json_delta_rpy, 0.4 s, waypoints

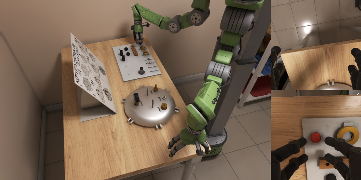R 397 -486 819, 0 0 -100, -10 99 0, 33, tips 18 -24 146, 18 24 147, -18 25 147, -18 -24 146. L 356 552 938, 0 -1 -100, 100 -8 0, 126, tips 18 74 147, 18 -74 147, -18 -74 147, -18 74 147. Base. Camera 613 937 1730, -8 -69 -72, -99 15 -3

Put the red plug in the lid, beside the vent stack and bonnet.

{"right": {"position": {"x": 1.3, "y": -0.2, "z": -16.9}, "thumb": {"thumb_x": 0.5, "thumb_y": 0.5, "thumb_z": -0.1}, "index": {"index_x": 0.0, "index_y": -0.1, "index_z": 0.0}, "middle": {"middle_x": 0.0, "middle_y": 0.2, "middle_z": -0.7}, "ring": {"ring_x": 0.0, "ring_y": -0.1, "ring_z": 0.1}}, "left": {"position": {"x": 0.0, "y": -0.1, "z": 0.1}}, "base": {"forward": 0.0, "left": -0.1, "turn_left": 0.0}}
